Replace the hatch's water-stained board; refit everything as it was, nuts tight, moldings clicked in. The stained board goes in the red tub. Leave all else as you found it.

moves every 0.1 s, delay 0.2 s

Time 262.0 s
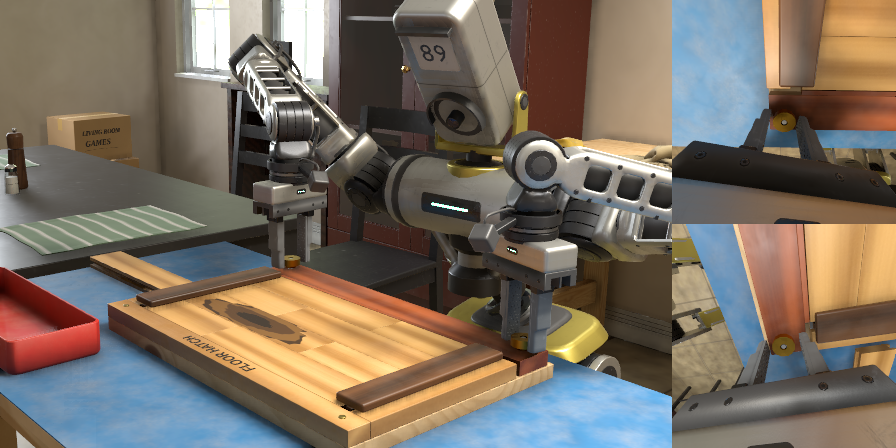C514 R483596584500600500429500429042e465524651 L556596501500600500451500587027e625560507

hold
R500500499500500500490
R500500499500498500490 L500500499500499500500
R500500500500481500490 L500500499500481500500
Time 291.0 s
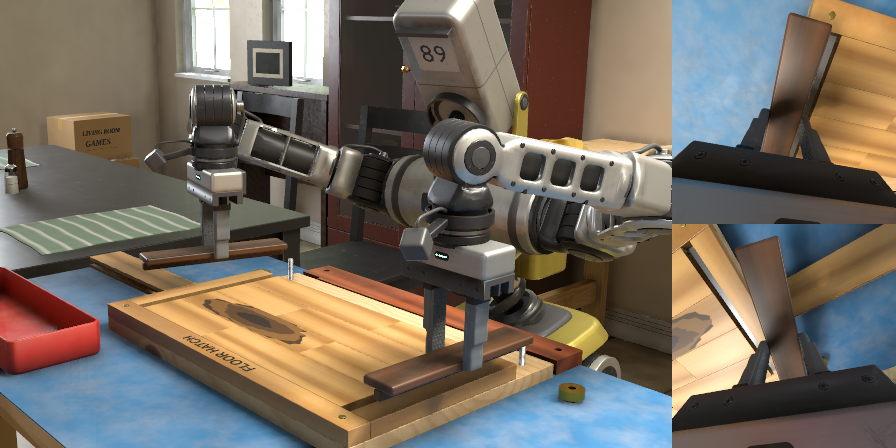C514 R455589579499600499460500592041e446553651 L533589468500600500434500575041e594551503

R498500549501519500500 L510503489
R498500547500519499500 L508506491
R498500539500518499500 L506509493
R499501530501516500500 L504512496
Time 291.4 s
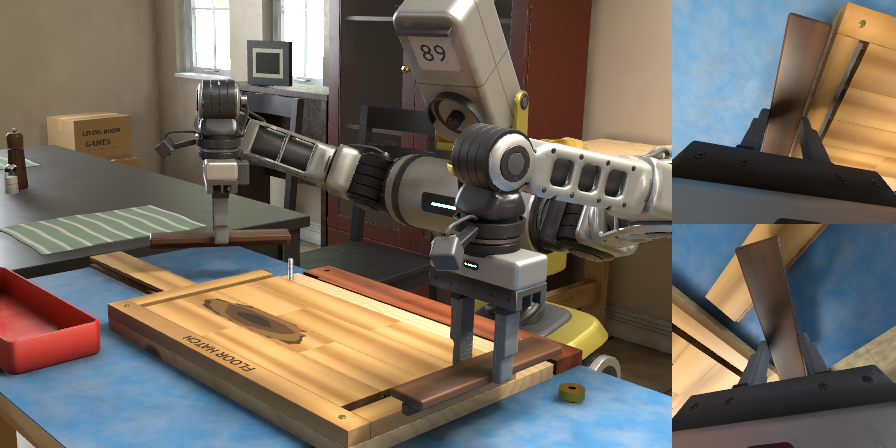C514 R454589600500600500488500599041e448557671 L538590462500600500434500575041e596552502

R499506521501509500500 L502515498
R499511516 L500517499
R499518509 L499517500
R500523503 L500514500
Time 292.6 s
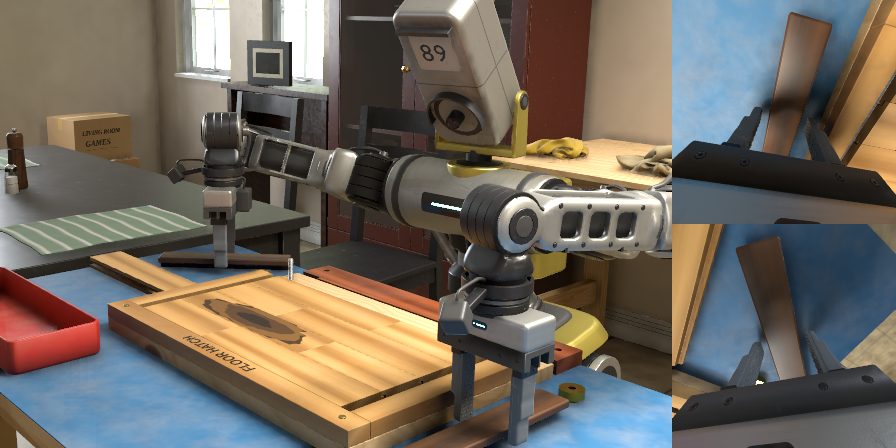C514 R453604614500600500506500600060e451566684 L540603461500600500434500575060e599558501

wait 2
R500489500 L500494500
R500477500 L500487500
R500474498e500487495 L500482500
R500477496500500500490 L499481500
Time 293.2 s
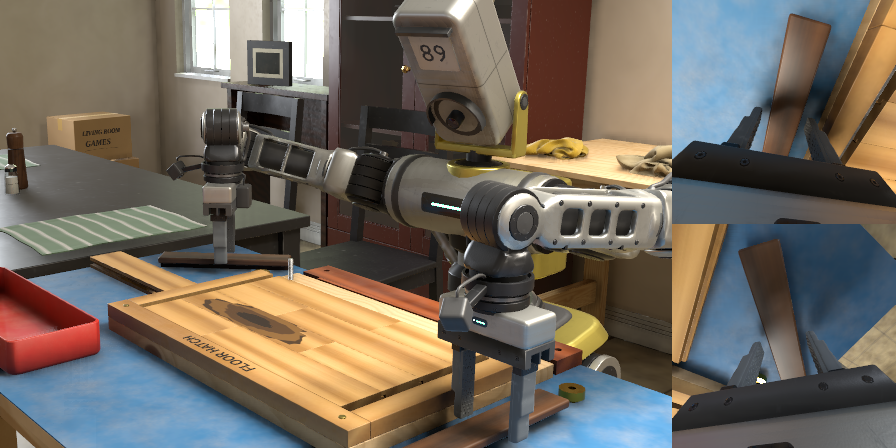C514 R453599614500600500506500600060e451564683 L540601461500600500434500575060e598557501

R499483490500497500500 L498483501
R497489482500493500500 L497485502500500500490
R496495473500489500500 L494488503
R495499465500486500500 L490492504
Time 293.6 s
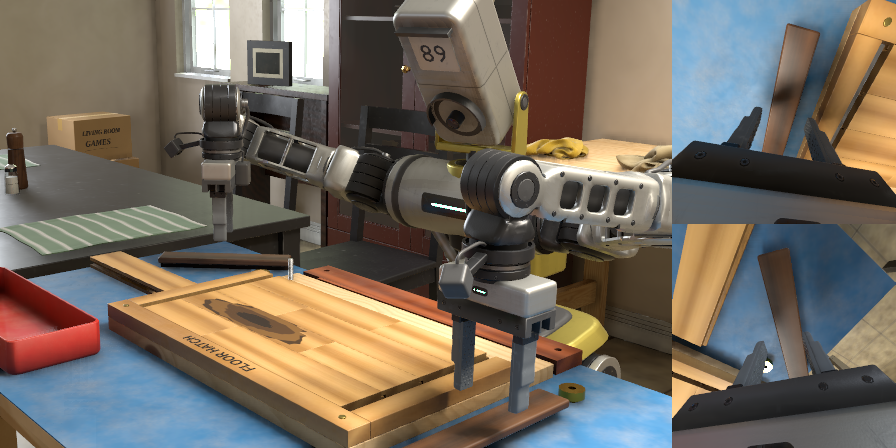C514 R453591610500600500501500600050e450559678 L539593461500600500434500575058e596554502

R494501457500483500500 L487496505
R493501452500480500500 L485499506e488495502
R493501449499479501500 L483501508e488495502
R493501449499480501500 L480501509
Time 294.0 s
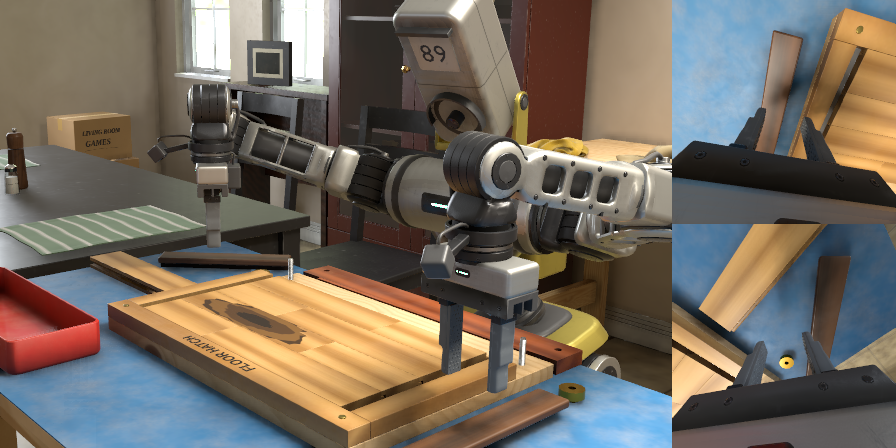C514 R450591592500600501476499597050e446555661 L534591463500600500434500575050e592552503

R493501449500480500500 L482502508
R493502450500480500500 L486503506
R494501455499482500500 L490504504
R494501464499485501500 L493505503
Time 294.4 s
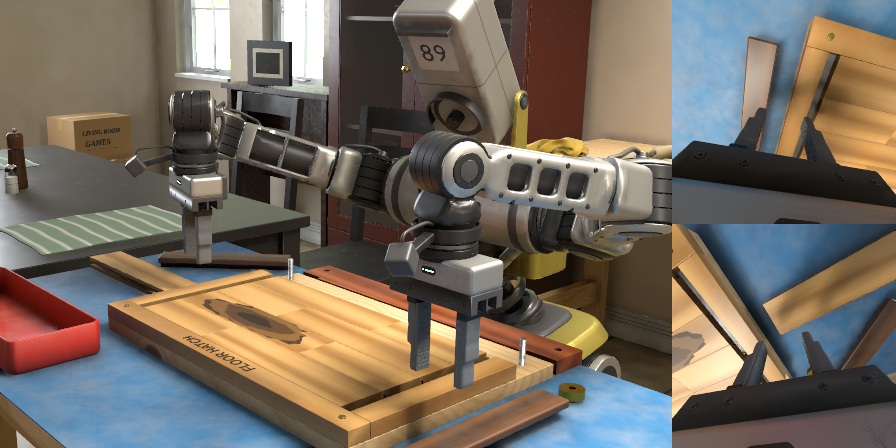C514 R447591570500600501448499585050e447553639 L526592467500600500434500575050e586552503

R496503475499490501500 L495507502
R497506485499494500500 L498509501
R498510493 L499510501
R499513497e500501499 L500510500
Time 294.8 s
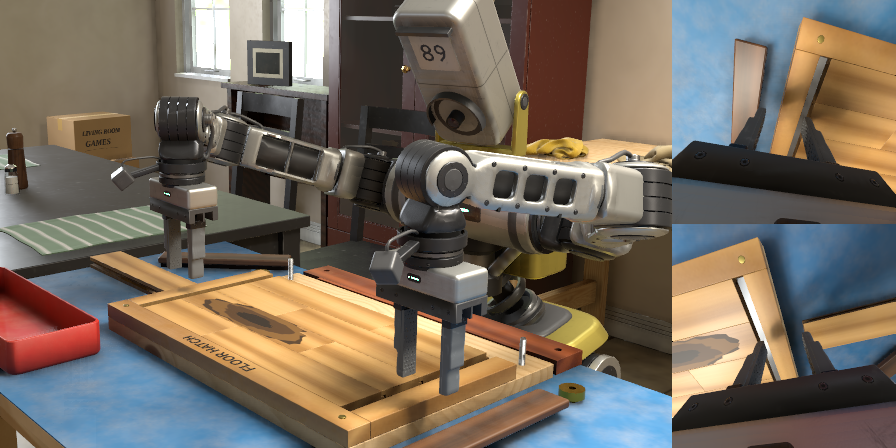C514 R446593558500600500434500575050e450554628 L524595467500600500434500575050e585553503

R500514499e499502501 L500509500
R501512500 L500507500
R502507498 L499504502
R503502496 L497502504
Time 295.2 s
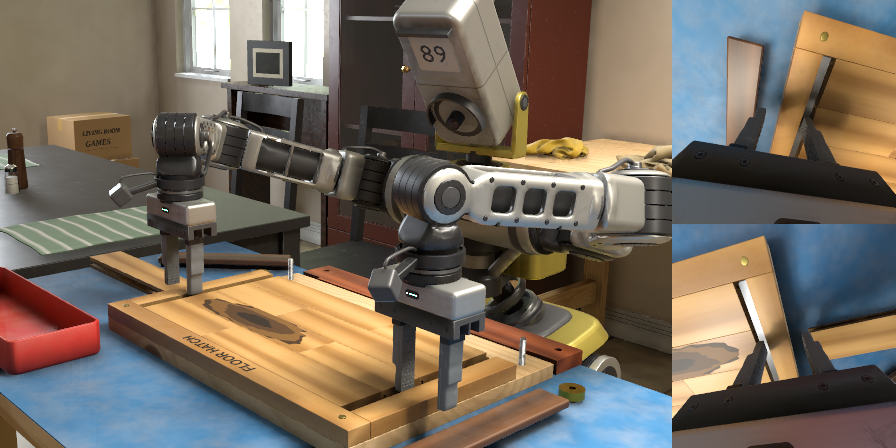C514 R446598557500600500434500575050e450556628 L524599468500600500434500575050e586555502

R504500496 L496500504
R505500495500500500500 L495500505
hold
hold
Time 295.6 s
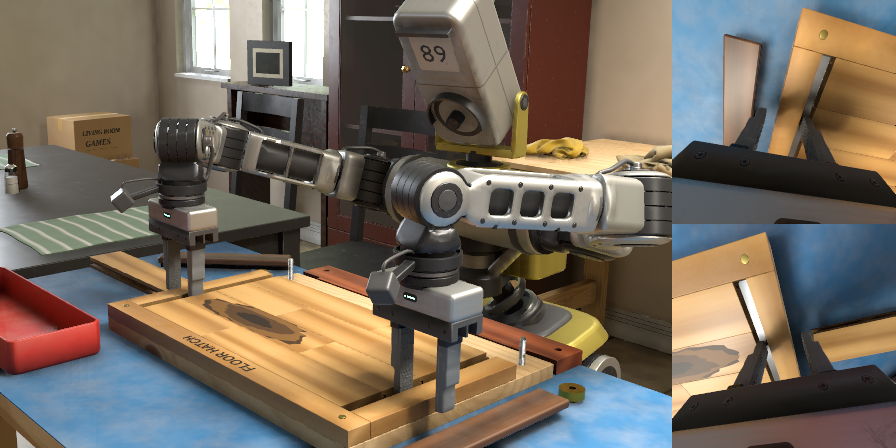C514 R446599556499600501435499576048e450556627 L523599468501600499434501575048e586555502

hold
R509501499 L500501509
R513501503 L504501513
R516501506 L507501515
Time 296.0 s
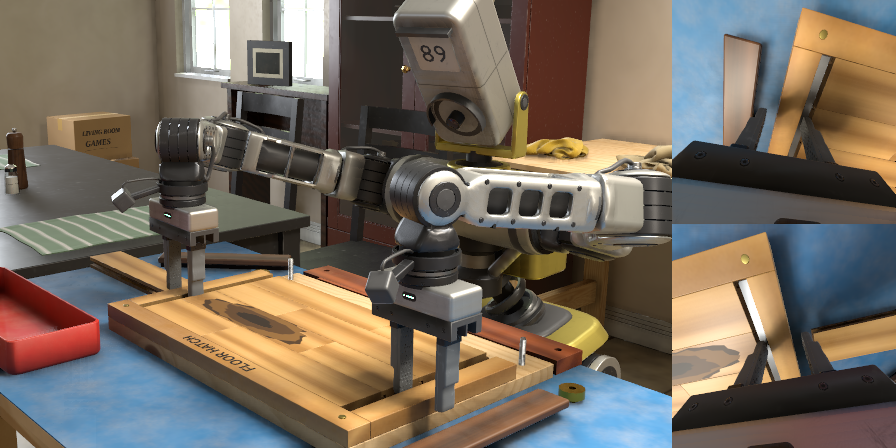C514 R447599556499600501435499576048e450556627 L524599469501600499434501575048e587555502

R516501506 L507501514
R516501506 L507501514
R516501506 L506501515
R515501505 L506501514
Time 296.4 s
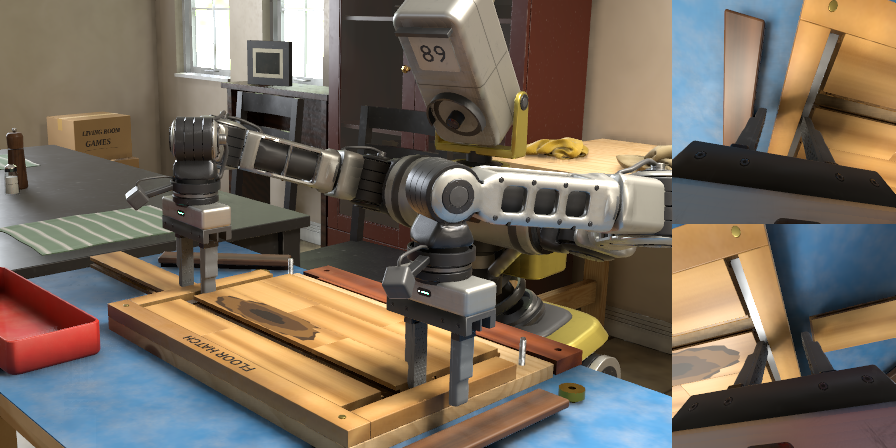C514 R451599561499600501435499576048e449555631 L528599473501600499434501575048e594555502

R512501503 L504501512
R505501496 L496501505
R498501490 L488501499
R494501487 L485501496
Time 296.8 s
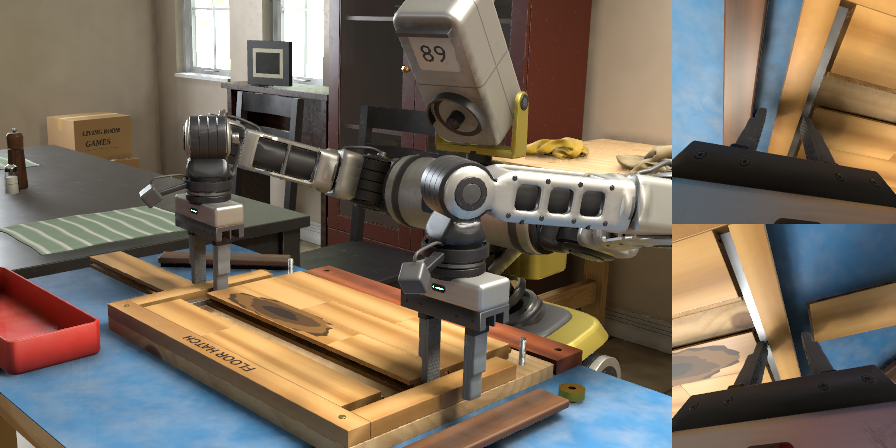C514 R454599563499600501435499576048e448555633 L531599475501600499434501575048e597555502

R494501488 L486501496
R495501495 L493501496
R497501501 L499501496e498497501
R498500502
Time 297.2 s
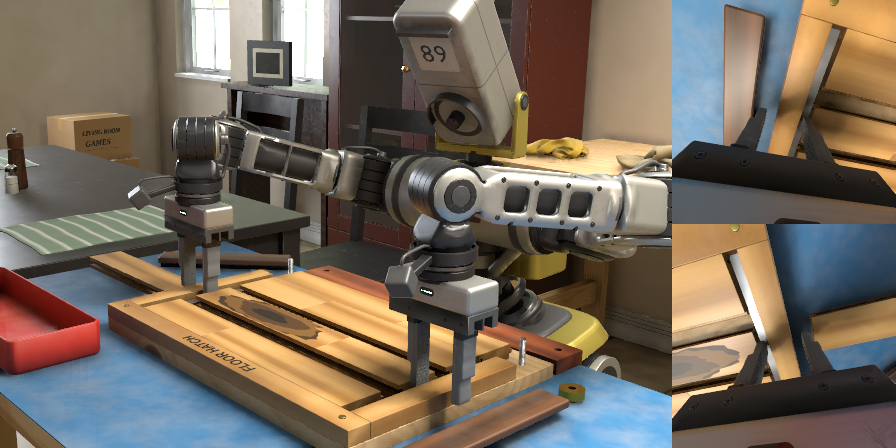C514 R450599560499600501434499575050e449556631 L528599472500600499434501575049e592555502

L501500499
hold
hold
R500490500 L500488500
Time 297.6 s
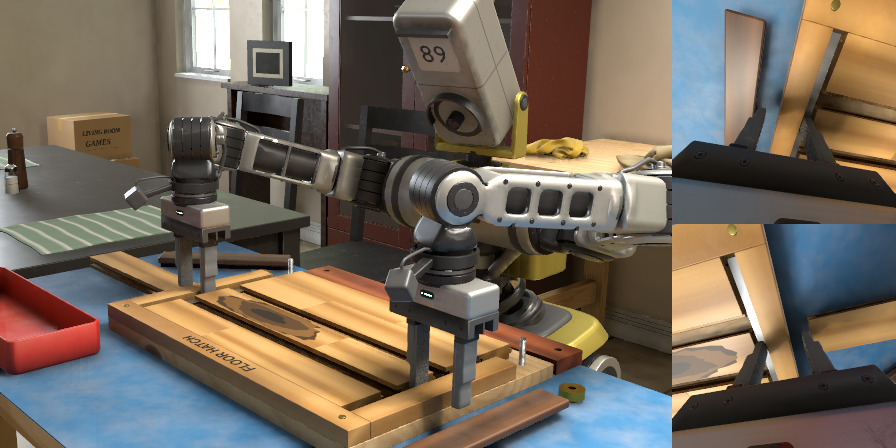C514 R450599560500600500434500575050e448556632 L528599471500600500434500575050e593554502

R500480500 L500476500
R502477498 L500472502
R503480496500501500518 L501476505500500500510
R506487493500507500500 L504482511
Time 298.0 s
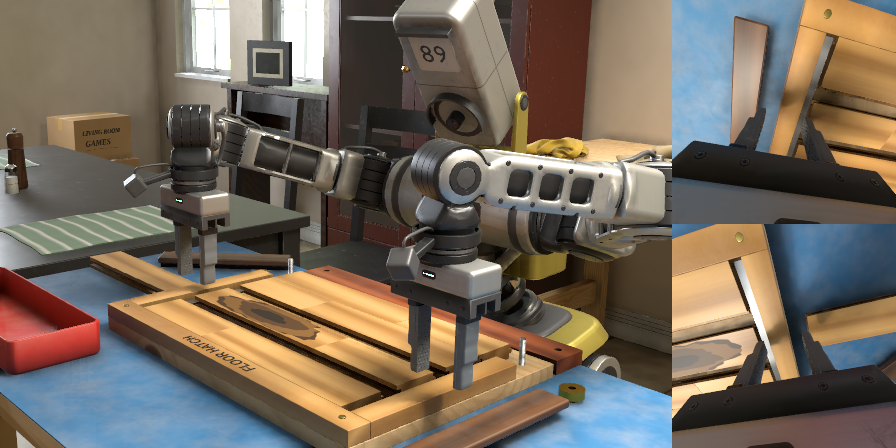C514 R450592560500600500434500575050e449553631 L528591472500600500434500575050e591551503

R510492490500515500500 L507489519
R516497483500527500500e509491484 L511495528
R521500476500538500500e513490478 L513499537
R524501472500542500500 L515500544
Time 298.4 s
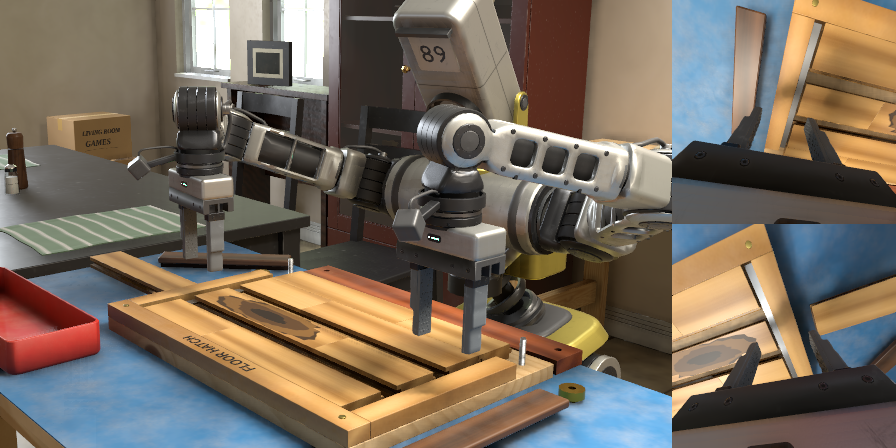C514 R454588555500600500454500589068e453550626 L531586480500600500434500575060e597549504

R526501471500543500500 L517500549
R527501471500544500500 L518500551e523498504
R527501470499544501500 L518500551
R526501470499543500500 L517500549
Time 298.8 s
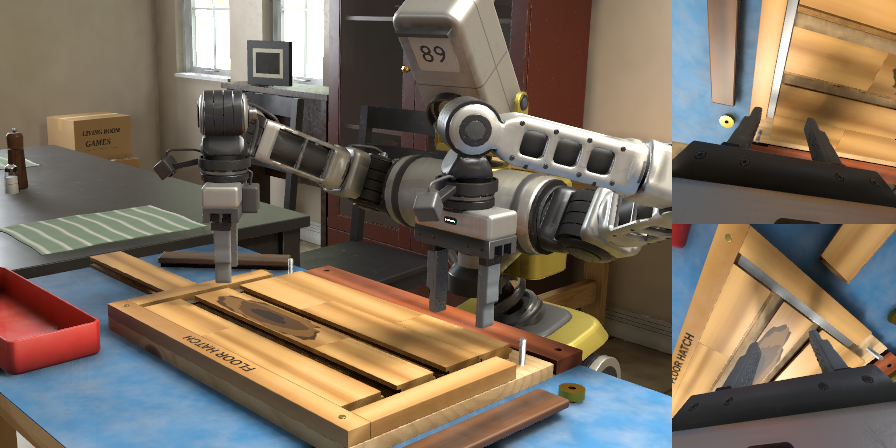C514 R466589543500600500516500599068e460547613 L538586500500600499434500575060e608549505

R525501472500541500500 L515500546
R519501478500532500500 L512500535
R513501485499522500500 L508500523
R506500493499512500500 L503500512
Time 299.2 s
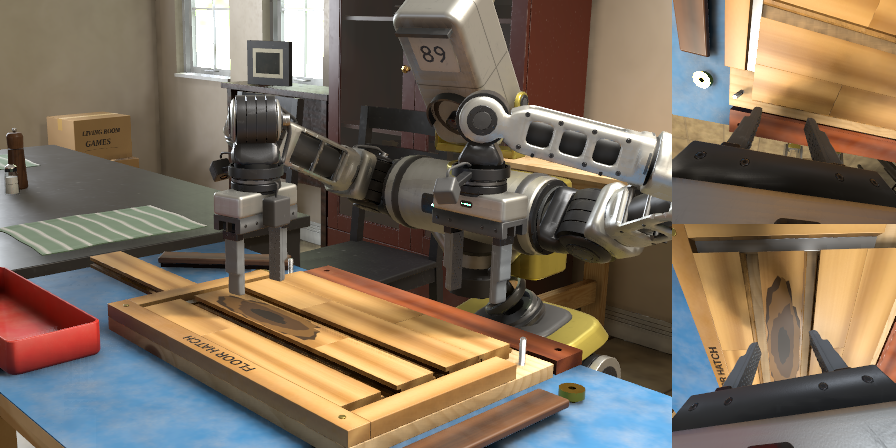C514 R476589531500600501568500573068e471546602 L544586519500600499434500575060e613549506

R502500498
hold
hold
hold
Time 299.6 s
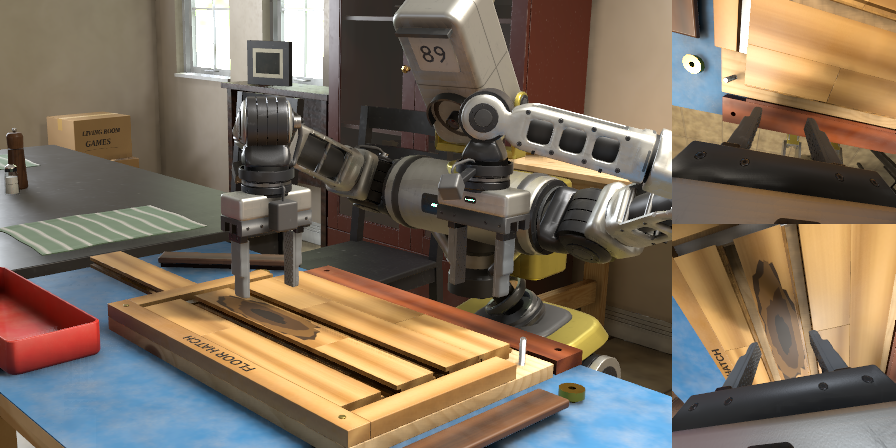C514 R478589529500600500576500566068e472546600 L545586522500600500434500575060e613549506

R500509500
R500518501
R500520501
R500518500
R501516500
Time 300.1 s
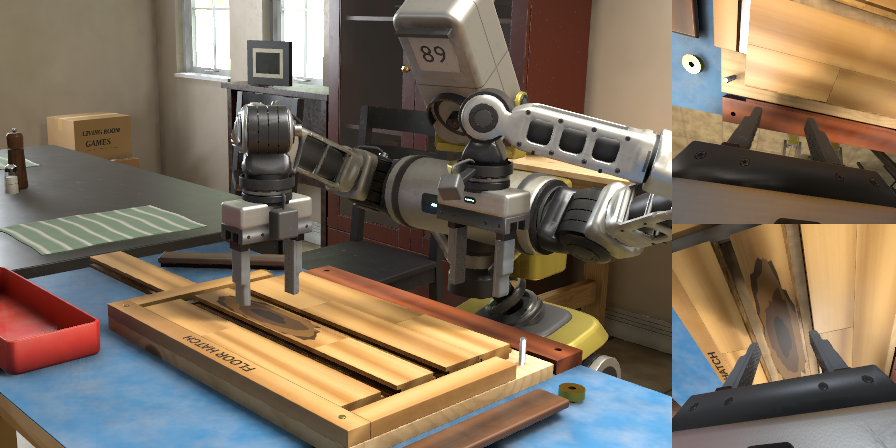C514 R478594530500600500575500566068e470549601 L545586522500600500434500575060e613549506

R500513500
R499509500
R500505500
hold
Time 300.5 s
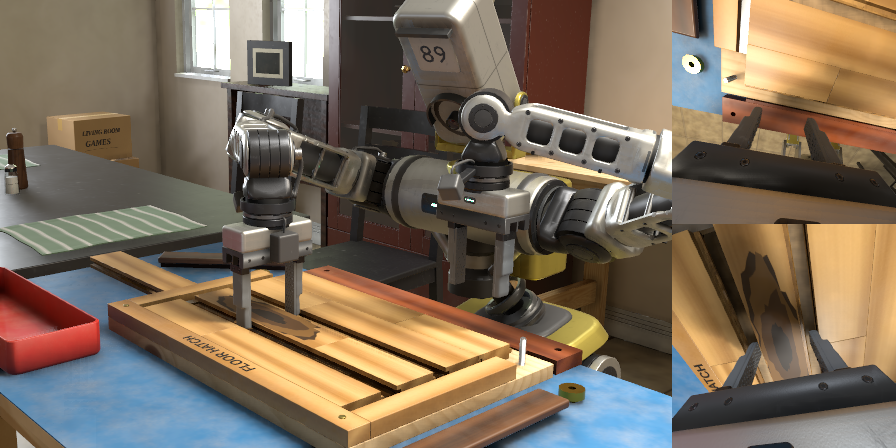C514 R478600530500600500575500566068e469551601 L545586522500600500434500575060e613549506

R500500500
R500500500500500500460
R500500500500500500460
R500500500500500500460
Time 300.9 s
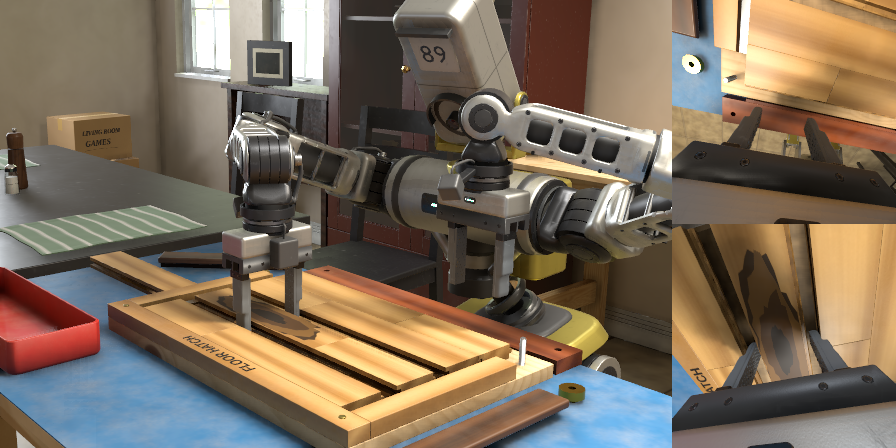C514 R478601530500600500575500566068e469551601 L545586522500600500434500575060e613549506

R500500500500500500490
R500500500500500500490
R500500500500500500490
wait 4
R500489500
R500478500
R500474501 L501500500
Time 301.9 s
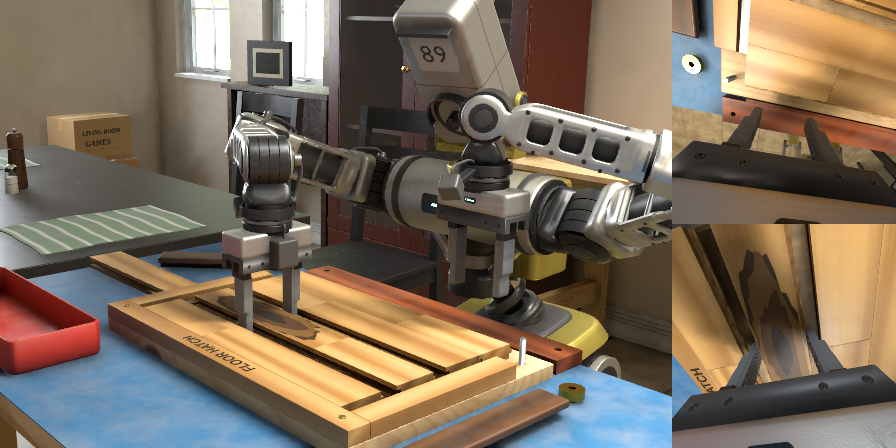C514 R478601530500600500575500566062e469551601 L545586522500600500434500575060e613549506

R498476501
R493482503
R487488507
R476495512e490495512
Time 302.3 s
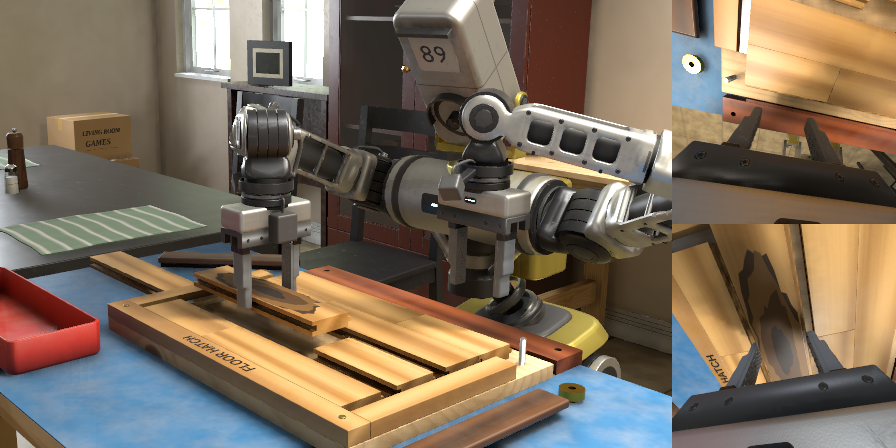C514 R477590530500600500575500566062e471547601 L545586522500600500434500575060e613549506

R467498517
R460499521
R455500523
R452500524
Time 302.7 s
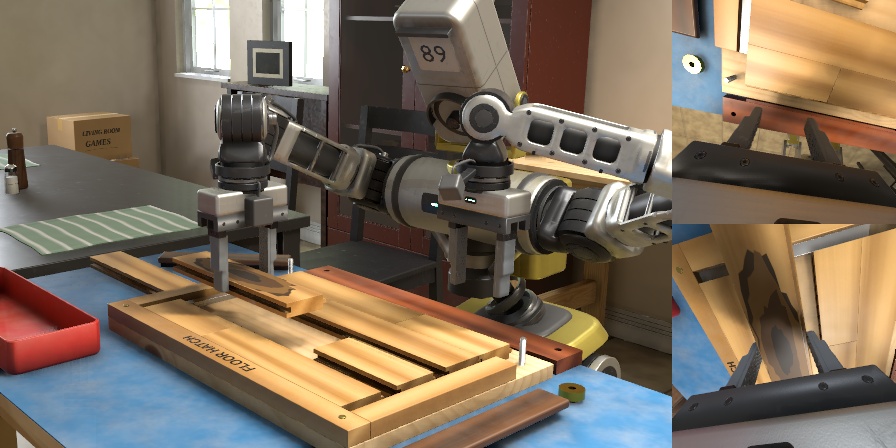C514 R466588536500600500575500566062e465546608 L545586522500600500434500575060e614549506

R452500524
R452500524
R453500524
R453500525
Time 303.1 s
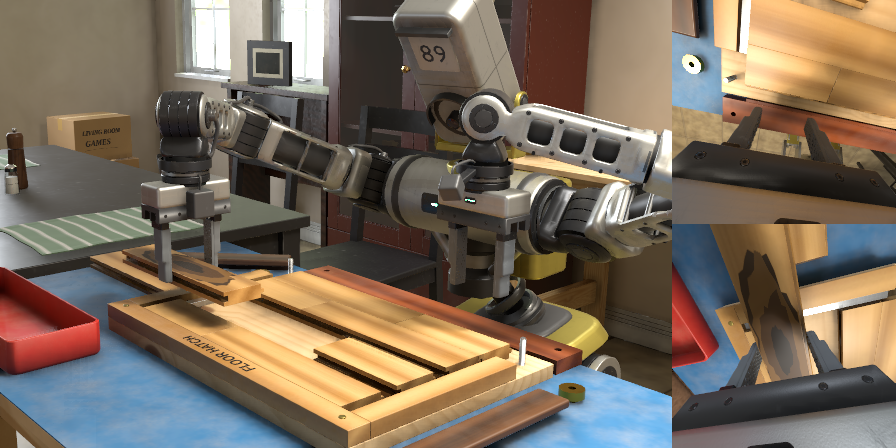C514 R445589546500600500575500566062e458548617 L545586522500600500434500575060e614549506

R453500524
R454500523
R458500521
R468499517
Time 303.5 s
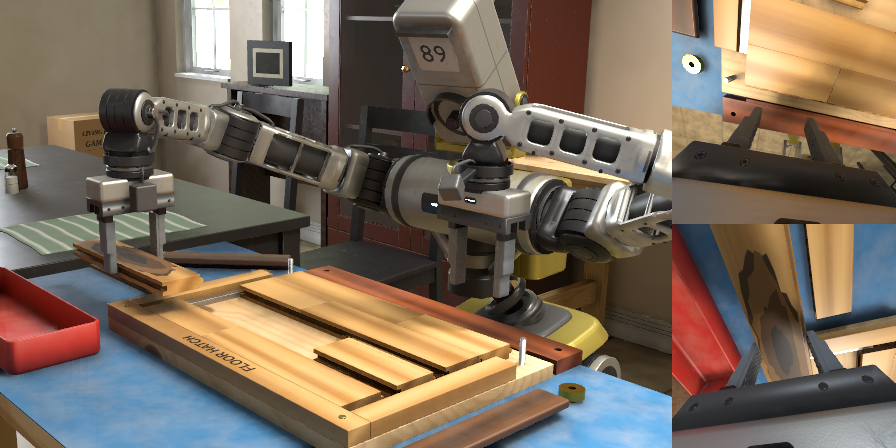C514 R424589557500600500575500566062e455551620 L545586522500600500434500575060e614549506

R479499511
R490499505
hold
hold
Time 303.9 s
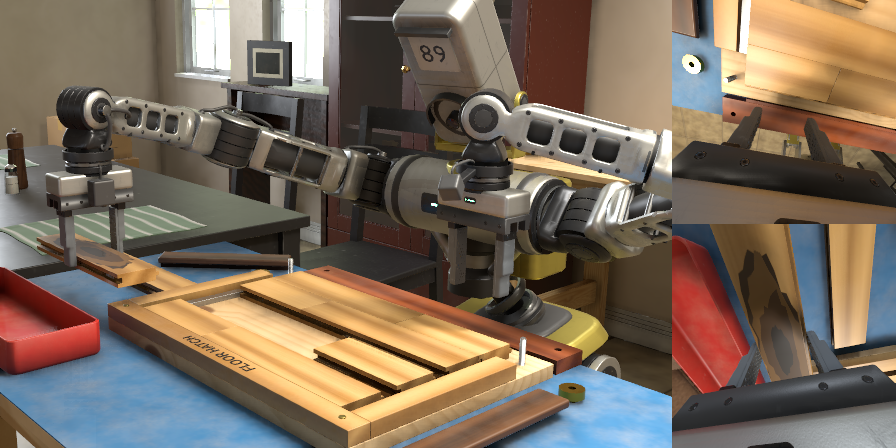C514 R411589563500600500575500566062e455553617 L545586522500600500434500575060e614549506

hold
B504500500
B516500501
B531500503
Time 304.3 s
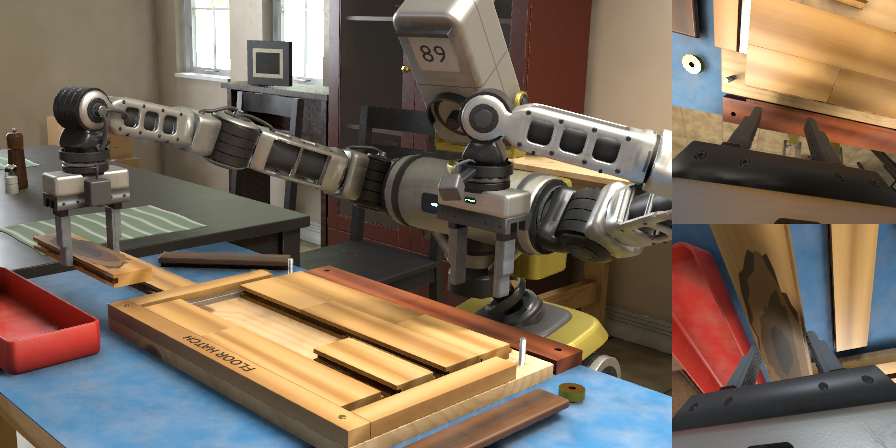C514 R411589563500600500575500566062e455553617 L545586522500600500434500575060e613549506

B545500504
B552500504
B552500504
B545500503
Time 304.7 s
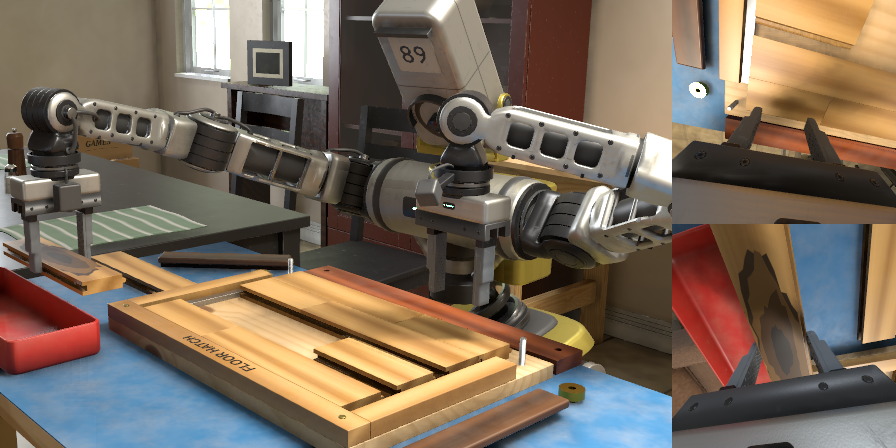C514 R399589549500600500575500567062e443552604 L534586509500600500434500575060e602549494

B533500502
B518500501
hold
hold
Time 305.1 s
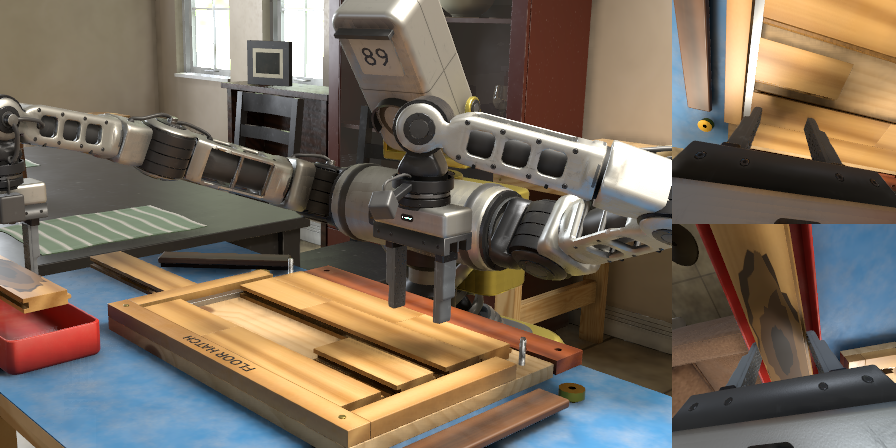C514 R389589537500600500574500567062e432553592 L523586498500600500433500574060e592549483

hold
hold
hold
hold
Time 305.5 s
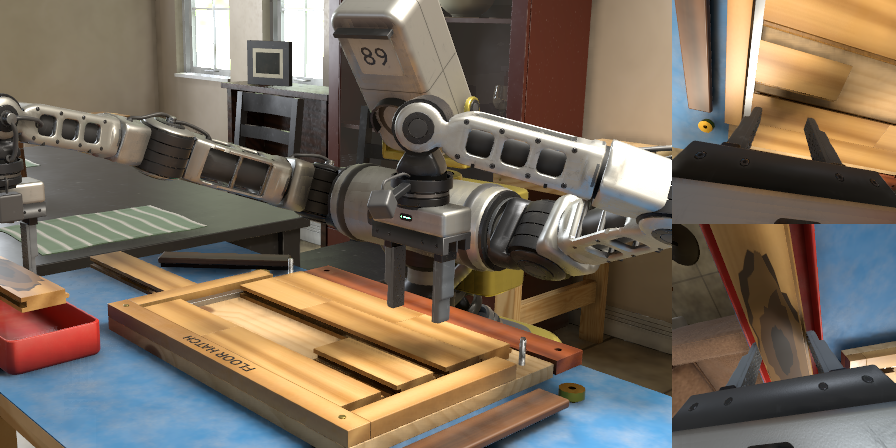C514 R389589537500600500574500567062e432552592 L524586498500600500433500574060e592549484

R499508499
R498517497500501500500
R499523498
R500524500
R500521500
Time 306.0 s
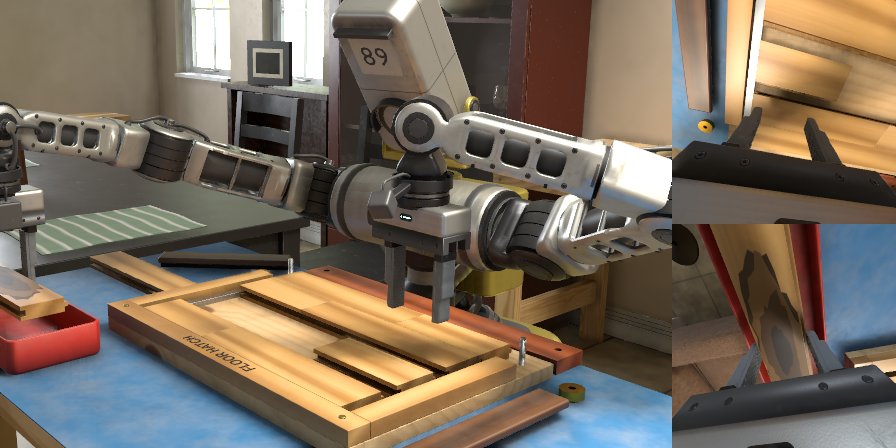C514 R389594536500600500575500566062e431555593 L524586498500600500433500574060e592549484

R500517500
R501512500
R500509500
R500505500
